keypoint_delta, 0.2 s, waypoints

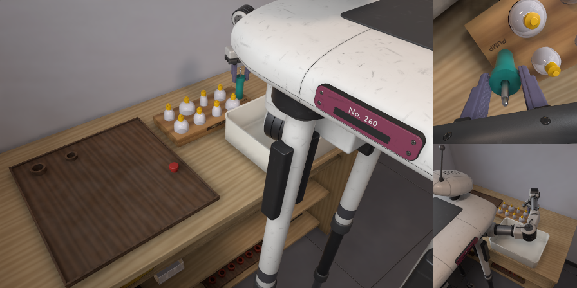R 94 647 1148, 0 100 0, -94 0 -33, 37. Base. Camera 1528, 1 64 77, 100 -1 0

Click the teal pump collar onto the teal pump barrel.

R500500500509501503492500497 B500500500
